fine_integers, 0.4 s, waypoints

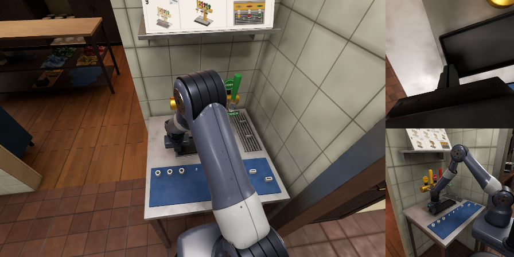R 549 148 28, 20 -1 -98, 0 -100 0, 2. Base. Head -8 47. Camera 21 144 756, 67 -9 -74, -13 -99 0
54891,14792,2828,31210,-70,3157,226,0,0,0,-1325,8273

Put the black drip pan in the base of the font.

54997,14612,2731,31205,-61,2750,0,-13,3,1,-1323,8273
